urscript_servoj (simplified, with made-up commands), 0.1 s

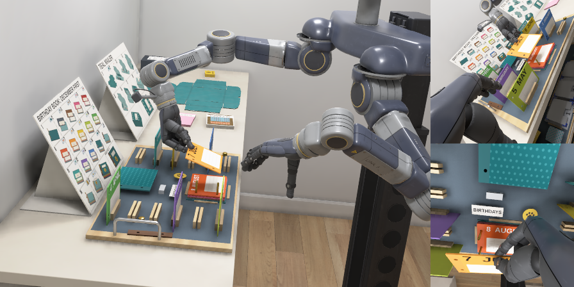R joints 22 89 -100 57 125 -88 81, 496 -42 144, -61 69 -38, 21 -32 -92, 0, tips 14 40 123, 17 51 125, 7 45 63, -10 42 56, -22 42 51. L joints 95 59 -63 104 106 -90 -50, 374 328 206, 14 -22 -97, -54 80 -26, 96, tips 15 12 123, 21 -106 124, 4 -106 125, -13 -107 122, -28 -104 102. Torso joints 560. Base. Camera 835 1600 763, -23 -91 -34, -97 22 7
right: servoj([0.3898, 1.5529, -1.7474, 0.9902, 2.1768, -1.5290, 1.4218])
right: rq_move(255)
right: set_thumb([0.014, 0.040, 0.123])
right: set_index([0.017, 0.051, 0.125])
right: set_middle([0.007, 0.045, 0.063])
right: set_ring([-0.010, 0.042, 0.056])
right: set_little([-0.022, 0.042, 0.051])
left: servoj([1.6586, 1.0270, -1.0914, 1.8167, 1.8565, -1.5761, -0.8728])
left: rq_move(0)
left: set_thumb([0.015, 0.012, 0.123])
left: set_index([0.021, -0.106, 0.124])
left: set_middle([0.004, -0.106, 0.125])
left: set_ring([-0.013, -0.107, 0.122])
left: set_little([-0.028, -0.104, 0.102])
set_torso([0.560])
set_base([0.000, 0.000, 0.0000])

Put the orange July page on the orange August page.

right: servoj([0.3728, 1.4715, -1.7566, 0.8868, 2.2190, -1.6335, 1.3989])
right: set_thumb([0.021, 0.063, 0.113])
right: set_index([0.022, 0.028, 0.113])
right: set_ring([-0.011, 0.043, 0.056])
right: set_little([-0.021, 0.041, 0.052])
set_base([0.000, 0.000, 0.0001])
